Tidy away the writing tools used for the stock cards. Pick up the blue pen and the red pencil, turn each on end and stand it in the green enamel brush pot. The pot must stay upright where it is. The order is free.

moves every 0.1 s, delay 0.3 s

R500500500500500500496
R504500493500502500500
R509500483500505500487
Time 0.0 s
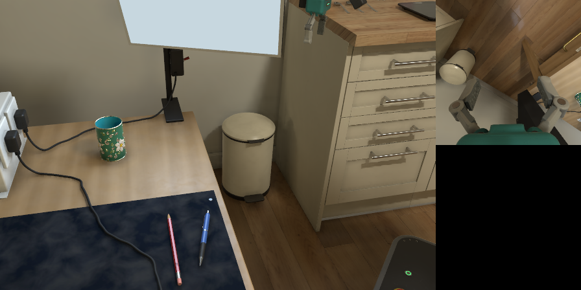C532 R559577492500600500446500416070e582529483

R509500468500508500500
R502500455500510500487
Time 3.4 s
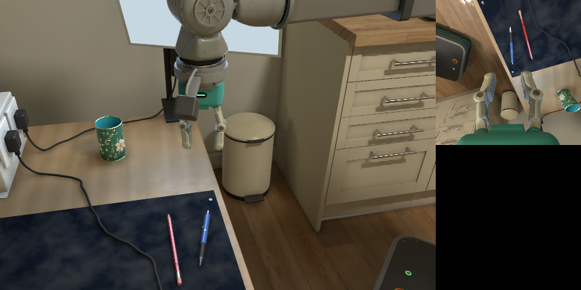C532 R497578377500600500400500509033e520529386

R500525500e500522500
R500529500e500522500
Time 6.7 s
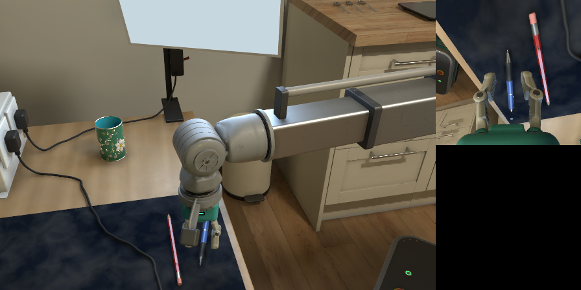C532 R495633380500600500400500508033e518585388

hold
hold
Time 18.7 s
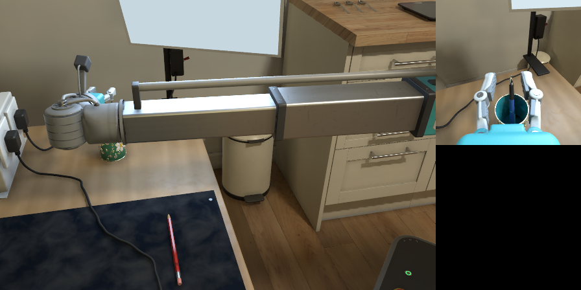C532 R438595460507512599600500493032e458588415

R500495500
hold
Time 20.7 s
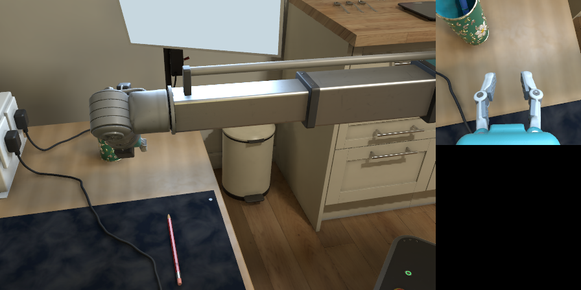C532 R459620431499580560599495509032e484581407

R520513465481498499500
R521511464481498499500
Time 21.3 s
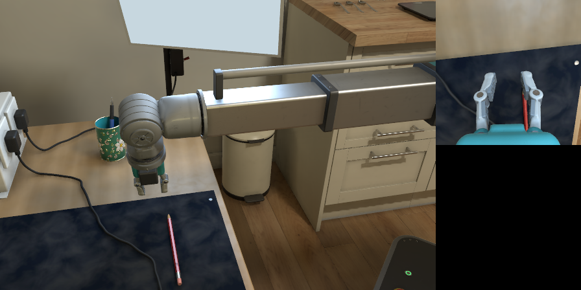C532 R472628409499597523598497517032e496581403

R512501480490498499500
R507500487493499499500
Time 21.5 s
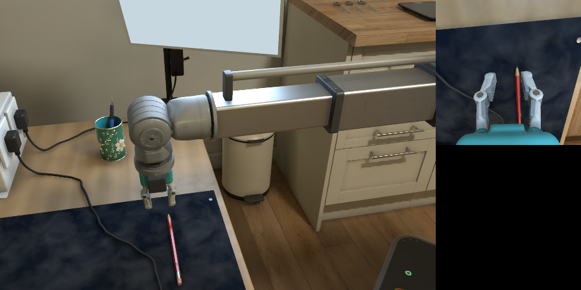C532 R476630401499599511598499520032e500581402

R503500494
R501500499499500500500
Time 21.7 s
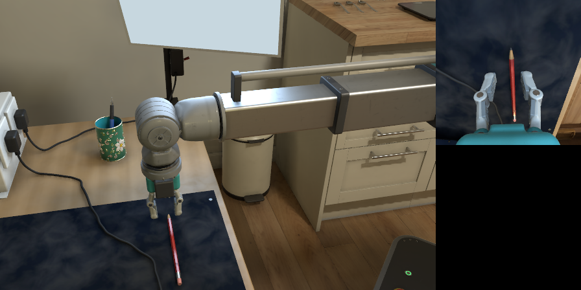C532 R479630397500600503598499521032e503581401

hold
hold
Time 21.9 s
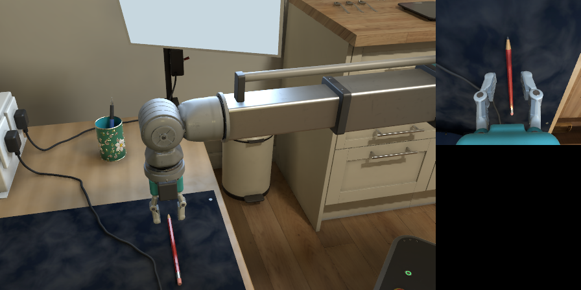C532 R479630395500600500598500521032e503581401

hold
R500505500e500505500
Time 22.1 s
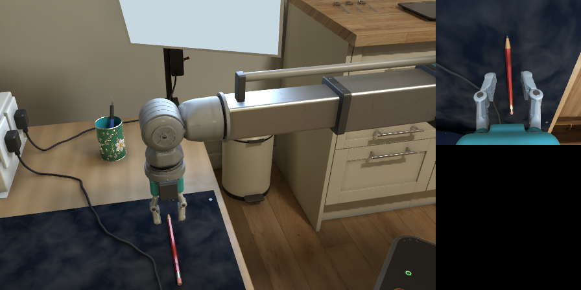C532 R480630395500600500598500521032e503581401

R500512500e500513500
R500518500e500518500
R500517500e500517500
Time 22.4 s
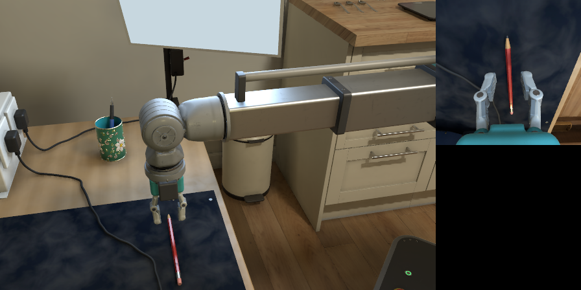C532 R480630395500600500598500521032e503582401

R500510500e500510500
hold
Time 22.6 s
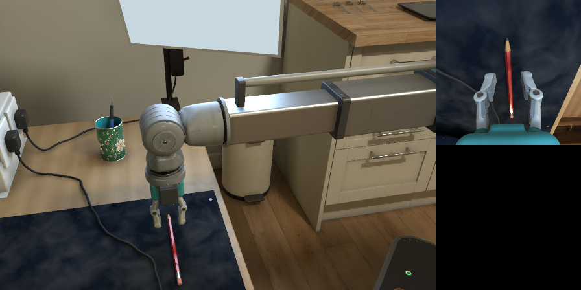C532 R480634395500600500598500521032e503585401

hold
hold
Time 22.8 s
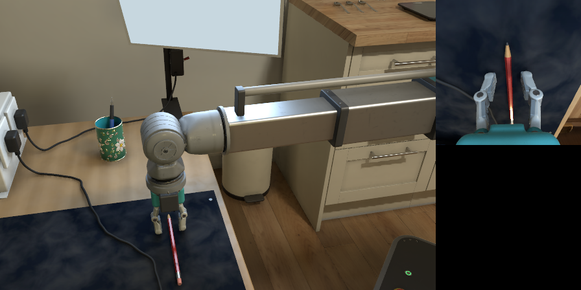C532 R479637395500600500598500521032e503588401

hold
R500500500500500500468
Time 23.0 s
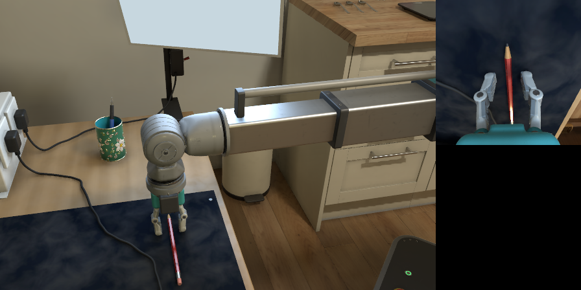C532 R480637395500600500598500521032e503588401

hold
hold
hold
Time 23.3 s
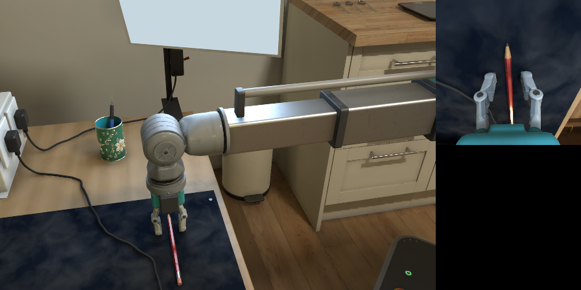C532 R480637395500600500598500521032e503588401

hold
hold
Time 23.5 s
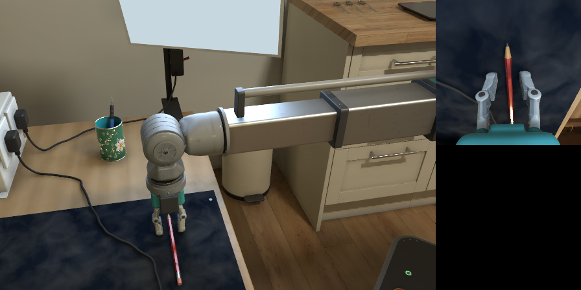C532 R479637395500600500598500521022e503588401

hold
hold
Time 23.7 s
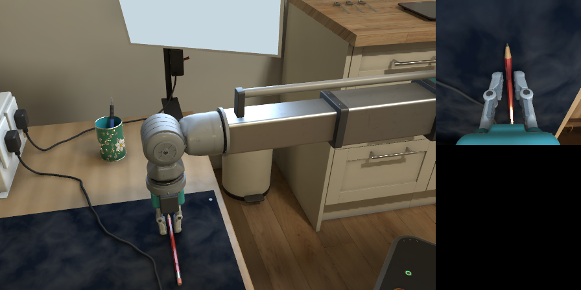C532 R479637395500600500598500521007e503588401

hold
hold
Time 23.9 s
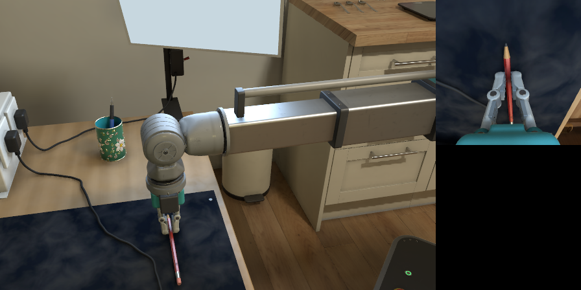C532 R479637395500600500598500521006e503588401

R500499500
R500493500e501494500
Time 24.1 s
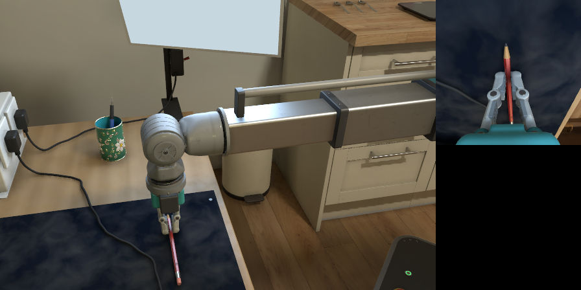C532 R479637395500600500598500521006e503588401

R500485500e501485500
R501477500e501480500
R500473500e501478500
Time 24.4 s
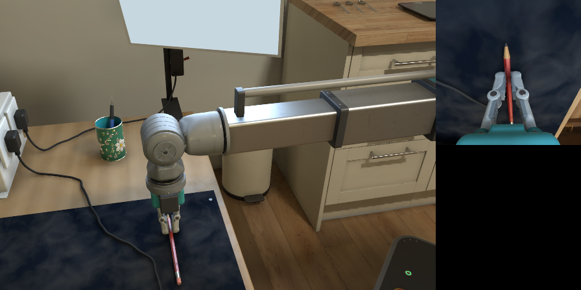C532 R479636395500600500598500521006e503587401

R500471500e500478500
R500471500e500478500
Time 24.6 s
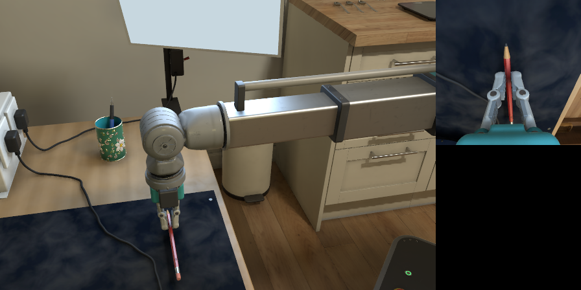C532 R480631395500600500598500521007e503583401

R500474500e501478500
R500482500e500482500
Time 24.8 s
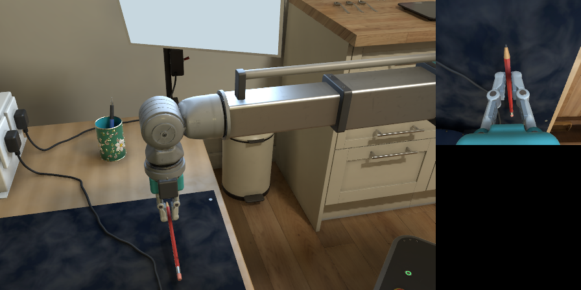C532 R479626395500600500598500521007e503577401

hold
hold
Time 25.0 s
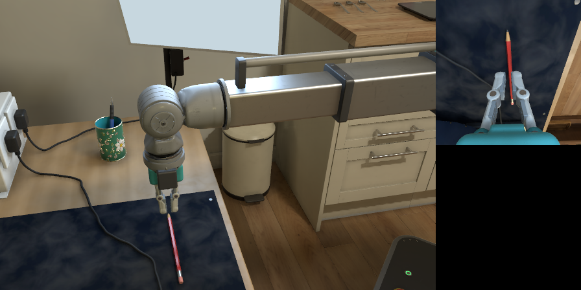C532 R480621395500600500598500521007e503572401

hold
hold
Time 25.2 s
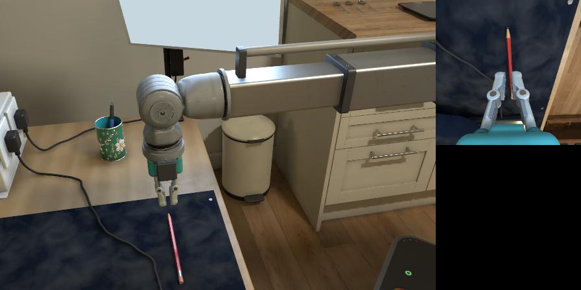C532 R480619395500600500598500521007e503570401

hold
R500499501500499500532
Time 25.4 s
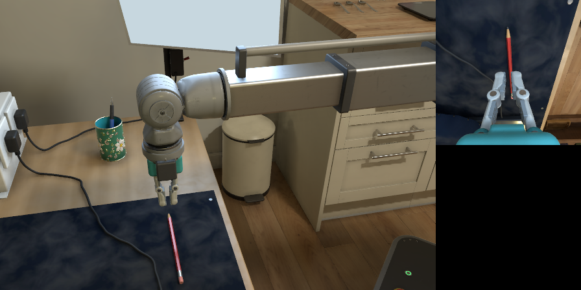C532 R479619395500600500598500521003e503571401

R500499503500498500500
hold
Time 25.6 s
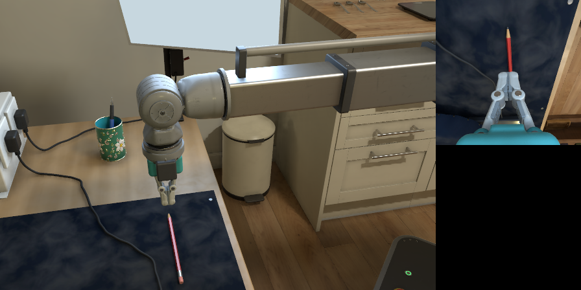C532 R479619395500600500598500521000e503571401

hold
hold
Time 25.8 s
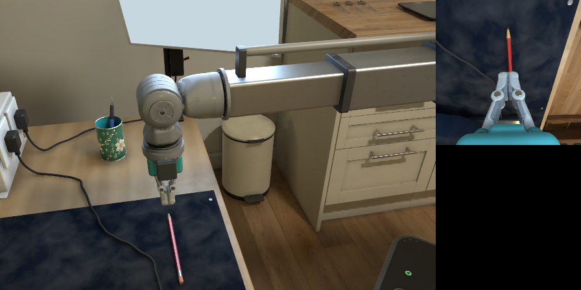C532 R479619396500600500597500523003e503570402

hold
hold
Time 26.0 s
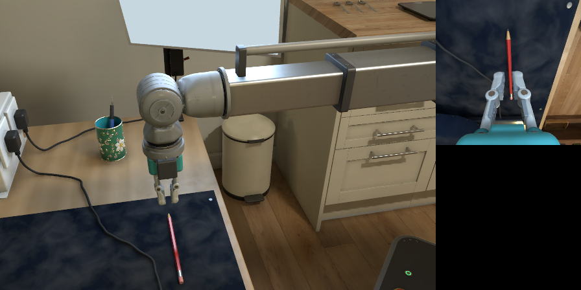C532 R479619396500600500597500523018e503570402

hold
R500501500
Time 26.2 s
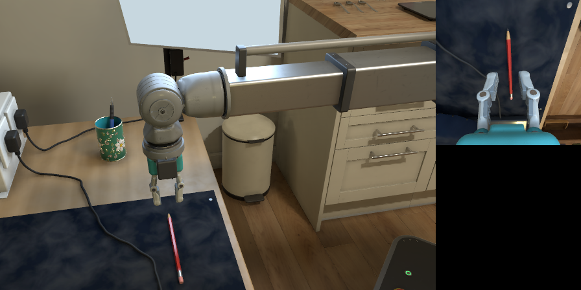C532 R479619396500600500597500523032e503570402

R500505500e501505500
R500513500e501513500
R500520500e501519500
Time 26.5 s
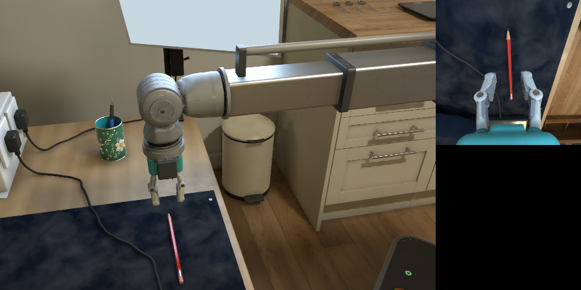C532 R479619396500600500597500523032e503571402

R500526500e501522500
R500528500e501522500
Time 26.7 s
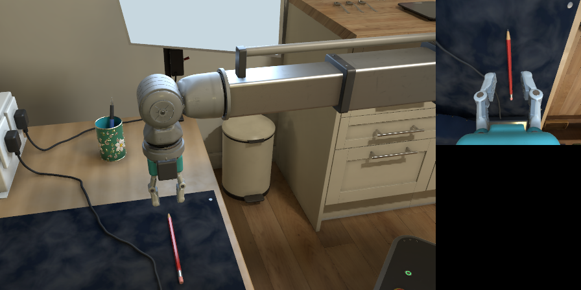C532 R479621396500600500597500523032e503573402

R500528500e501522500
R500526500e501522500
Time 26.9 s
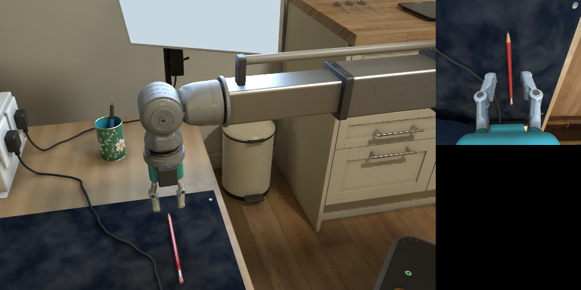C532 R479626396500600500597500523032e503578402

R500520500e501520500
hold
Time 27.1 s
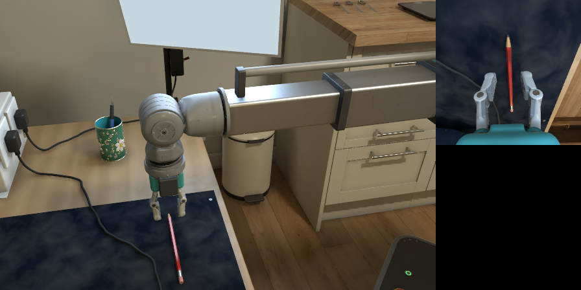C532 R479631396500600500597500523032e503583402

hold
hold
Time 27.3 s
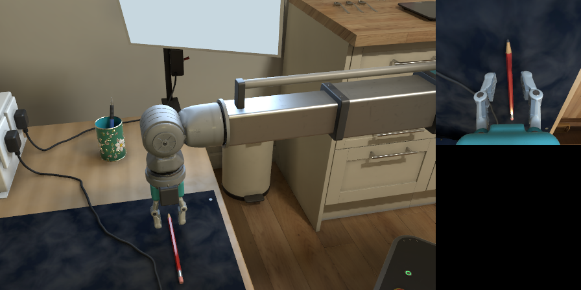C532 R479636396500600500597500523032e503588402

hold
hold
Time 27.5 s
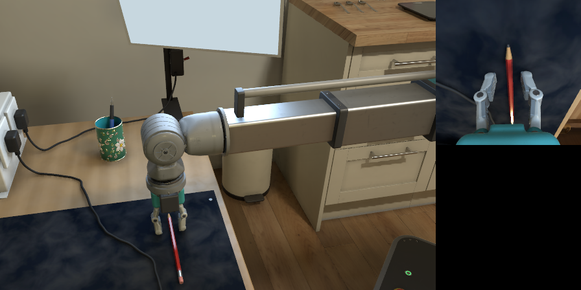C532 R479637396500600500597500523032e503588402

R500500500500500500468
hold
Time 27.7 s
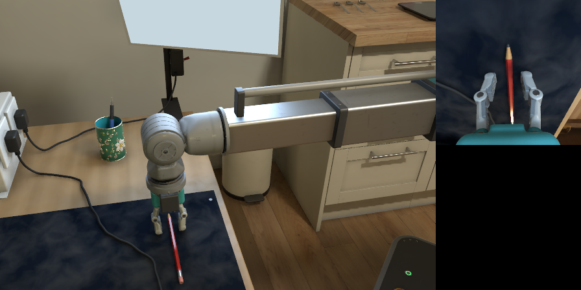C532 R479637396500600500597500523032e503588402

hold
hold
hold
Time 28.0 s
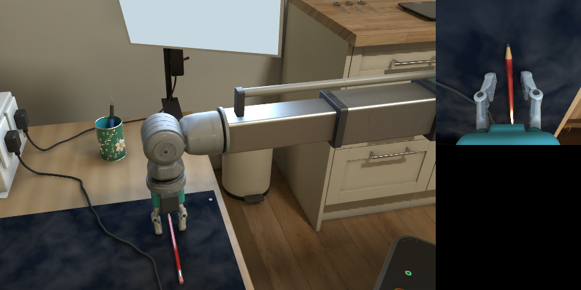C532 R479637396500600500597500523031e503588402

R501500500
hold
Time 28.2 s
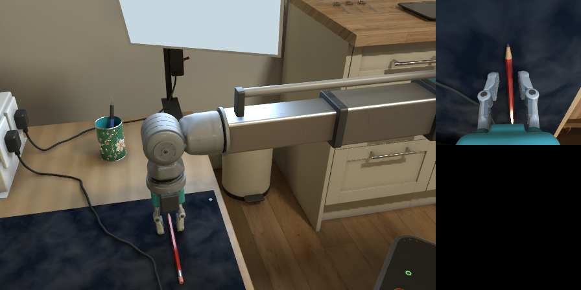C532 R479637396500600500597500523018e503588402

hold
hold
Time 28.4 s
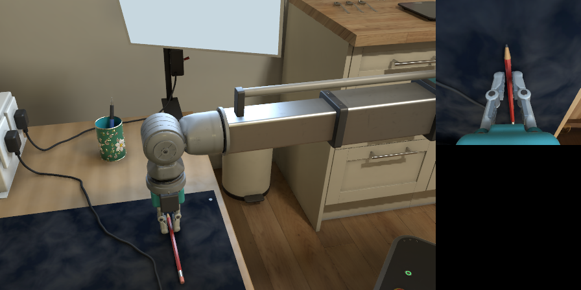C532 R479637396500600500597500523006e503588402

hold
R500499500
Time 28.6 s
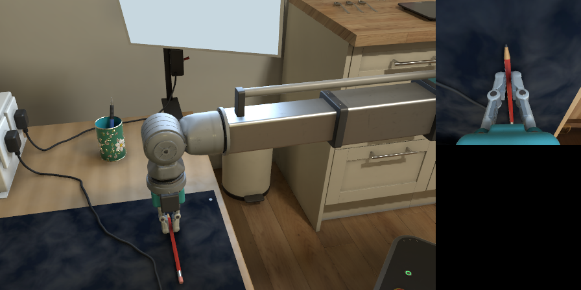C532 R480637396500600500597500523006e503588402

R500494500e500494500
R500486500e500486500
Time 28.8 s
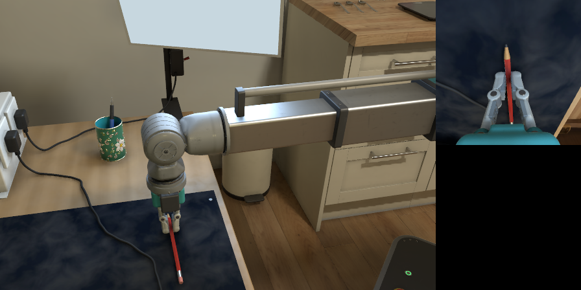C532 R480637396500600500597500523006e503588402

R500478500e500480500
R500473500e500478500
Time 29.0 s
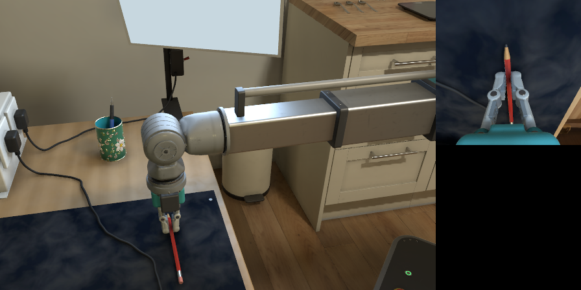C532 R480637396500600500597500523006e503587402

R500471500e500478500
R500471500e501478501
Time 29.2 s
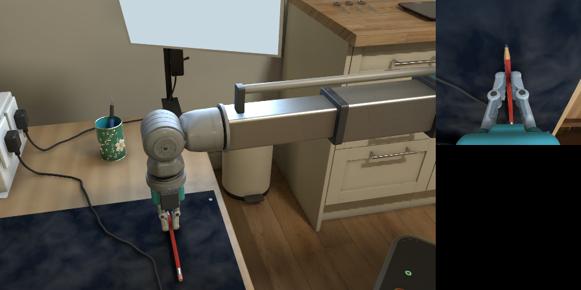C532 R480633396500600500597500523006e503583402

R500474500e501478501
R500481500e501481501
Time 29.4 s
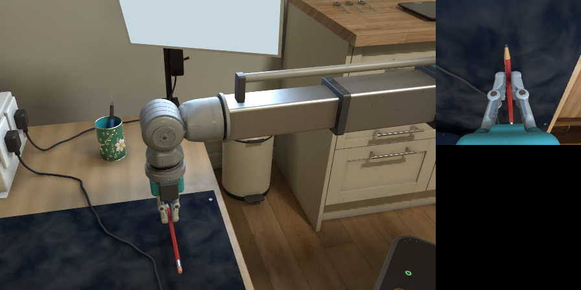C532 R480628396500600500597500523006e503578402

hold
hold
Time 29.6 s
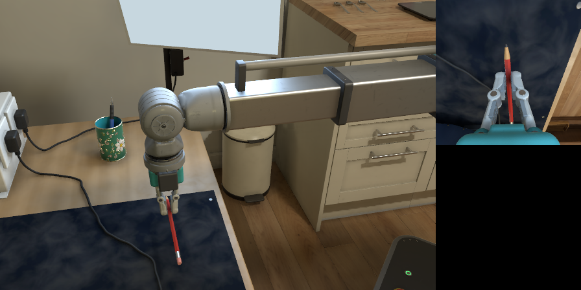C532 R480623396500600500597500523006e503573402

hold
hold
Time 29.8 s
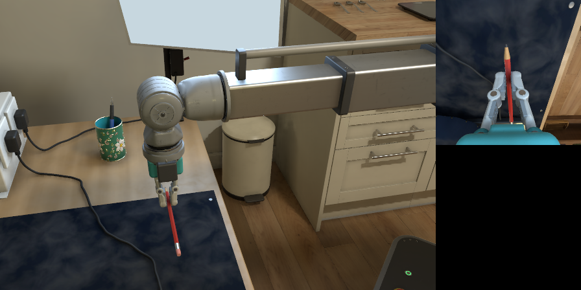C532 R480619396500600500597500523006e503570402

hold
R496500509504501501500
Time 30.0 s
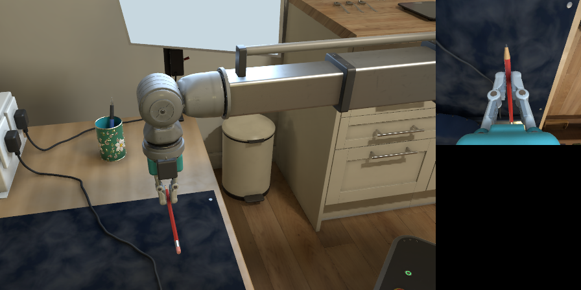C532 R479619396500600500597500523006e503571402

R490499519509502501500
R485498529514502501500
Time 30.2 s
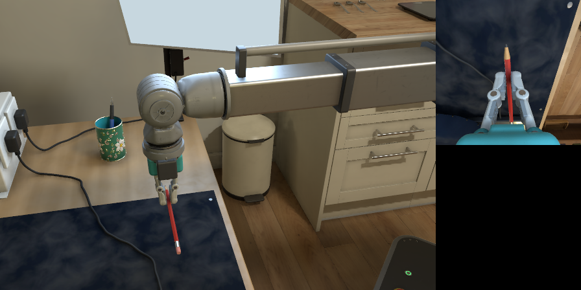C532 R479619396500600500597500523006e503571402

R482496535517502501500
R481493538519503502500
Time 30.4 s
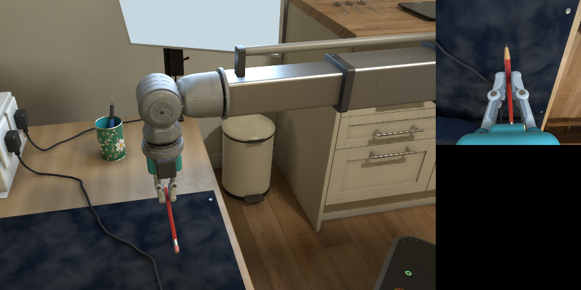C532 R478619400499600506598499522006e502571403

R481491538519504502500
R481489537519503502500
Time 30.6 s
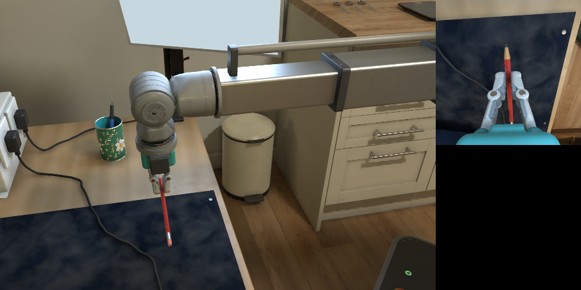C532 R474619407499598518598497520006e498571404

R482487536519503501500
R482485535519503501500
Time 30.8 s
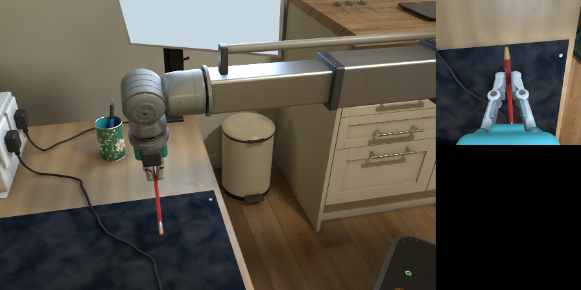C532 R470617415498595532599496517006e494571405

R482483534519503502500
R483481533519503502500
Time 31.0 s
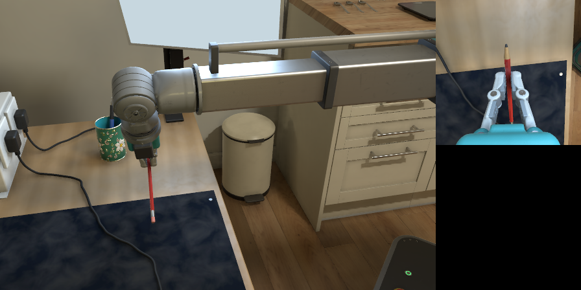C532 R466614423499589545599495514006e491571407

R484479532519503502500
R484477530519503502500
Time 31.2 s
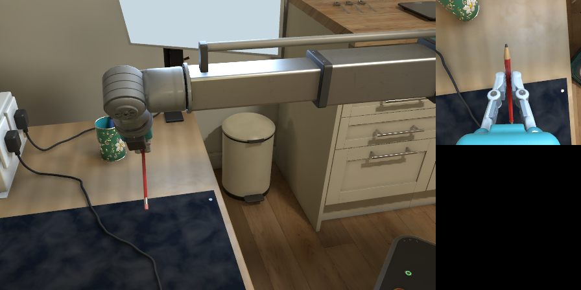C532 R462611431499583556599494511006e487571408

R484475528519503502500
R485474527519503502500
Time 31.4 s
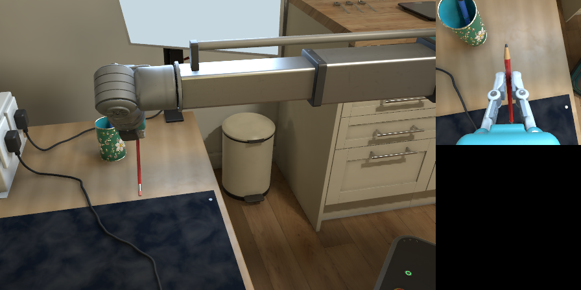C532 R458607438499574567600494508006e483571409

R485473525519503502500
R485472523519503501500
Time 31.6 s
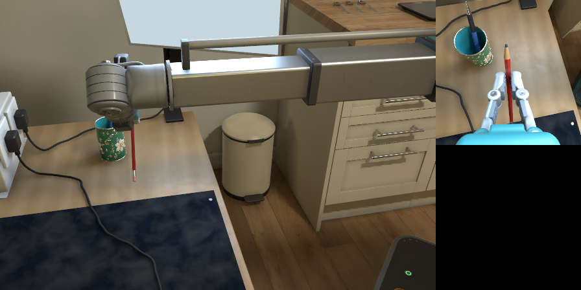C532 R455602444500564577600494505006e479571411

R486471521519504501500
R487470519519503502500
